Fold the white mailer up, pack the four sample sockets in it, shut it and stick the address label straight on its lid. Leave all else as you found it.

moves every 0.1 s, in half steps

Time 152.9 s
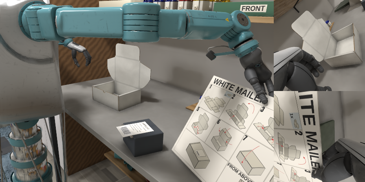C520 R583560388496562422581548534000t514540624i521551625m504552626e500513392 L419580573517599498402517509035t515478624i521428625m504428625e320510583

hold
Rt500521491i499484492m501494497
Rt501500500i501500500m501500500
Rt500499500i501501500m501501500
R500500500500502500500t500499500i501501500m500502500
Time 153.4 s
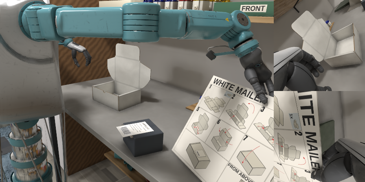C520 R583560388496562422581548534000t514538624i521553626m504553626e500513392 L419580573517599498402517509035t515478624i521428625m504428625e320510583

R500500500t500499500i500501500m500502500
Rt500498500i500502500m500503500
Rt500492500i500510499m500509499
Rt501487500i500518498m500513499
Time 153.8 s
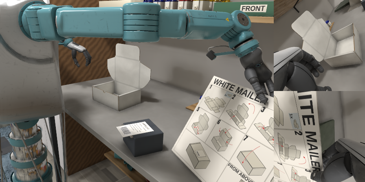C520 R583560388496562422581548533008t514535624i521557626m504558626e500513392 L419580573517599498402517509035t515478624i521428625m504428625e320510583

Ri500518498m500511500
Rt501494500i500508500
Ri500500501
Ri500497501
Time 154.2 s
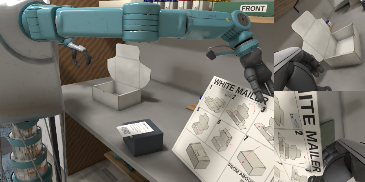C520 R583560388496562422581548534031t515525624i521572625m504569625e500513392 L419580573517599498402517509035t515478624i521428625m504428625e320510583

hold
hold
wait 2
R500490513
R502472535
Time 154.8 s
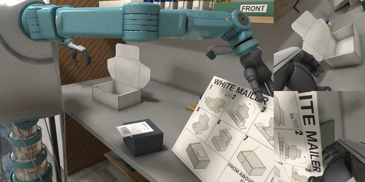C520 R582559389496562422581548533030t515524624i521570625m504569626e500512392 L419580573517599498402517509035t515478624i521428625m504428625e320510583

R502456554500498500500
R497450557502498501500
R476456532507494501500
R444472490516486500500
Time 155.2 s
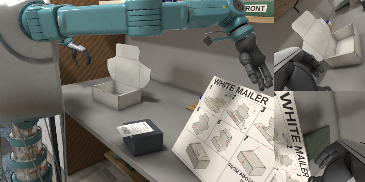C520 R581550399497564423580547537030t515524624i521570625m504569626e501509395 L419580573517599498402517509035t515478624i521428625m504428625e320510583

R417484453524480499500 L500500497
R403492438527476499500
R398502447528476500500
R398520476528476500500
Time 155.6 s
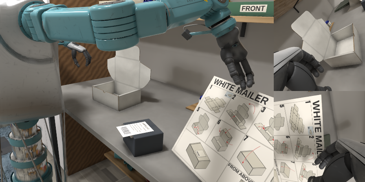C520 R563549390510576436573538557030t515524624i521570625m504569626e483513368 L419580573517599498402517509035t515478624i521428625m504428625e320510583

R404536507528476500500e409536428 Le500498500
R415550537526478500500
R427560557523482501500
R434566568522484502500
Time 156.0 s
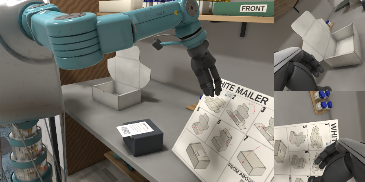C520 R546558396520586452563526573030t515524624i521570625m504569626e468519357 L419580573517599498402517509035t515478624i521428625m504428625e320510583

R434566570520482501500e463518485
R433564569520482501500
R434564567520482501500
R434564568520482501500
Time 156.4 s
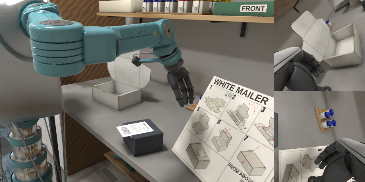C520 R533572411525591467553516583030t515524624i521570625m504569626e461522353 L419580573517598498402517509035t515478624i521428625m504428625e321509583

R445554558517486501500
R468530533512492502500
hold
hold
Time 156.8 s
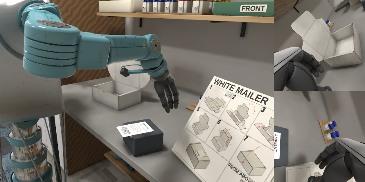C520 R525579419526594476547509588030t515524624i521570625m504569626e459522352 L419580573517599498402517509035t515478624i521428625m504428625e321509583

hold
hold
hold
R503500500
hold
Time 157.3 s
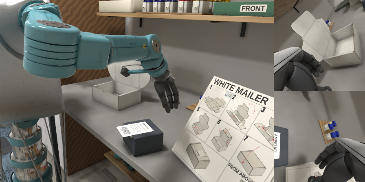C520 R525579419526594477547509588030t515524624i521570625m504569626e459522353 L419580573517599498402517509035t515478624i521428625m504428625e321509583

hold
hold
B499500502
B498496509
B498491521
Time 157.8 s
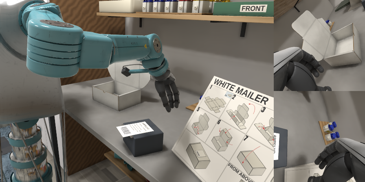C520 R526579421526594477546509588030t515524624i521570625m504569626e460522353 L417580572517598498402517508035t515478624i521428625m504428625e320509582

B497486533
B495481544
B494476554
B493473563
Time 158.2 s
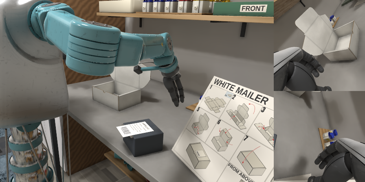C520 R535579434529594481533509594030t515524624i521570625m504569626e477522357 L404580568517598501402517493035t515478624i521428625m504428625e308509566

B493470569
B493468574
B493467576
B493467576
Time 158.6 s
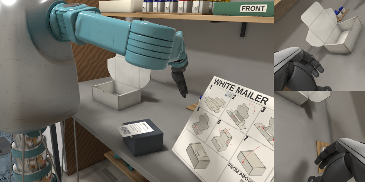C520 R544579456533594488511509599030t515524624i521570625m504569626e504522368 L387580558517598505406517472035t515478624i521428625m504428625e293509535

B493468574
B493470570
B494473565
R500500500 B494476557
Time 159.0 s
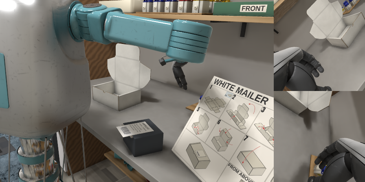C520 R547579479534594495490509599030t515524624i521570625m504569626e527522385 L372580546515598508414517453035t515478624i521428625m504428625e286509502

B495480547
B496484536
B497489525
B499495513
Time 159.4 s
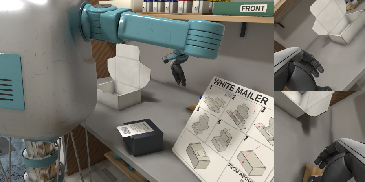C520 R547579489535594499480509598030t515524624i521570625m504569626e539522395 L367580539514598510419517444035t515478624i521428625m504428625e285509484

hold
hold
hold
hold
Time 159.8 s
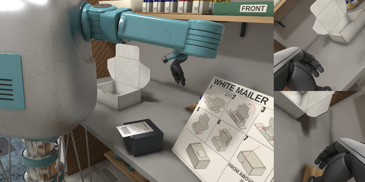C520 R547579490535594499480509598030t515524624i521570625m504569626e539522396 L366580539514599510419517444035t515478624i521428625m504428625e285509484

E497500
E479498
E448496
E415493
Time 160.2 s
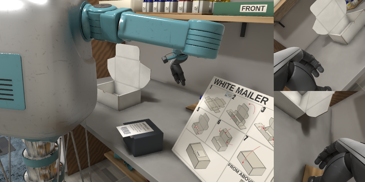C520 R547579490535594499480509598030t515524624i521570625m504569626e539522396 L366580539514599510419517444035t515478624i521428625m504428625e285509484

E393491
E388491
E404493
E436495
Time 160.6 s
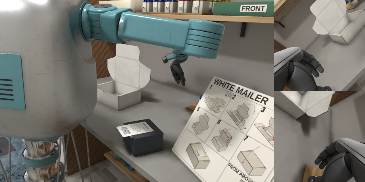C520 R547579490535594499480509598030t515524624i521570625m504569626e539522396 L366580539514599510419517444035t515478624i521428625m504428625e285509484

hold
hold
hold
hold
hold
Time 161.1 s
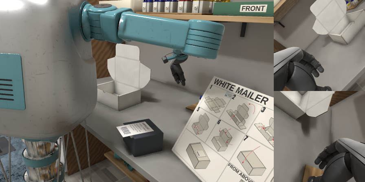C520 R547579490535594499480509598030t515524624i521570625m504569626e539522396 L366580539514599510419517444035t515478624i521428625m504428625e285509484

hold
R526516516499496501500t500498500i500501500m500502500
R555534531496494504500t500493500i500507500m500508500
R569540541495492506500t500487500i500512500m500513500
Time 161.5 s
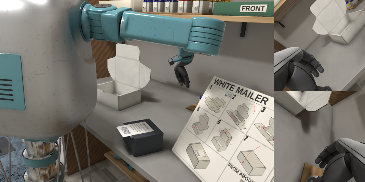C520 R554583494533594498477510597039t515520624i521574625m504574626e541521401 L366580539514599510419517444035t515478624i521428625m504428625e285509484

R568536541496492507500
R571530540496492507500
R573524542495492506500
R574518543496490504500
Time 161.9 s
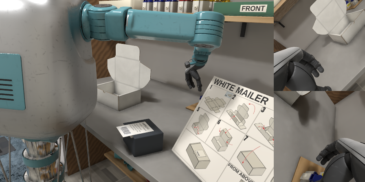C520 R569589503528596496470512595056t515511624i521582625m504582626e546518415 L366580539514599510419517444035t515478624i521428625m504428625e285509484

R574514543496490504500
R576512542495492506500
R571510540496492504500
R545506528
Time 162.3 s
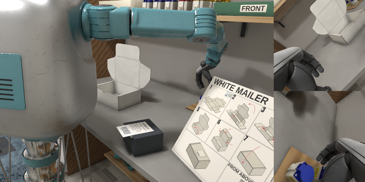C520 R583592511524597495464514592056t515511624i521582625m504582626e548516434 L366580539514599510419517444035t515478624i521428625m504428625e285509484

R517502510500498500500
hold
hold
hold
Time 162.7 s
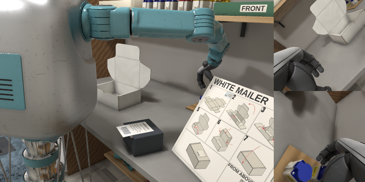C520 R584592512524597495463514592056t515511624i521582625m504582626e548516438 L366580539514599510419517444035t515478624i521428625m504428625e285509484

R506530503500504500500t500501500
R509556502500508500500
R506560503500508500500
R503548503
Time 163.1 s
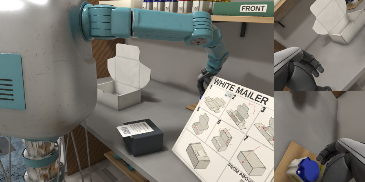C520 R585602512524597494467514594055t515512624i521582625m504582626e547519442 L367580539514599510419517444035t515478624i521428625m504428625e285509484

R501538501
R500534500
R500534500
R500532500
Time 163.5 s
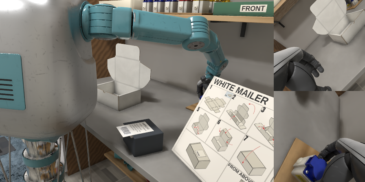C520 R585609512524597494467514594055t515512624i521582625m504582626e546523445 L367580539514599510419517444035t515478624i521428625m504428625e285509484

R500520500
hold
hold
hold
Rt500505500i500495500m500495500
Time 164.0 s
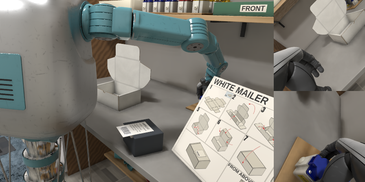C520 R585611512524597494468514594055t515512624i521582625m504582626e546525446 L366580539514599510419517444035t515478624i521428625m504428625e285509484

hold
Rt500505500i500495500m500495500
Ri500497500m500498500
Rt501516498i500491499m500495499
Rt502527494i500484497m500492497
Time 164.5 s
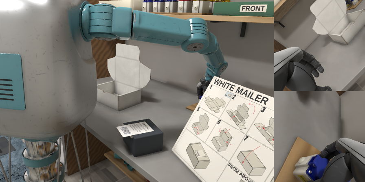C520 R585611512524597494468514594048t515515624i521578625m504578626e546525446 L366580539514599510419517444035t515478624i521428625m504428625e285509484

Rt502530493i500482496m500490497
Rt502530493i500480496m500488497
hold
Ri499480496
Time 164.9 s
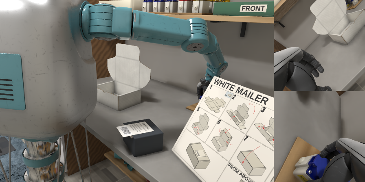C520 R585611512524597494468514594047t515516624i521578625m504578625e546525446 L366580539514599510419517444035t515478624i521428625m504428625e285509484

R501486499
R501458499
R500428497
R500404497
